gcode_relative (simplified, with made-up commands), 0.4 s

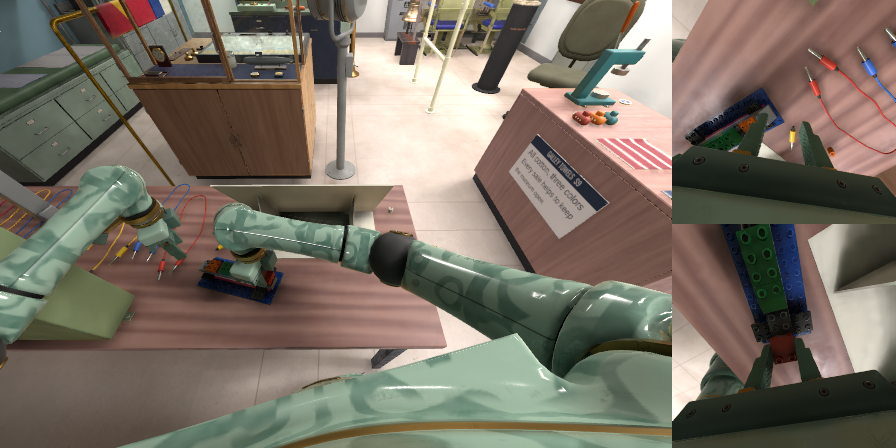R 408 103 80, 0 0 -100, 89 -46 0, 30. L 517 310 119, -1 0 -100, 94 33 -1, 45. Base. Camera 124 -17 613, 60 -14 -79, -23 -97 0

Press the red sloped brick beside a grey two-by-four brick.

T1 G91 G1 X0.7 Y0.0 Z-3.5 A0.0 B0.0 C0.0 S0.0
T2 G91 G1 X-0.3 Y-0.2 Z0.3
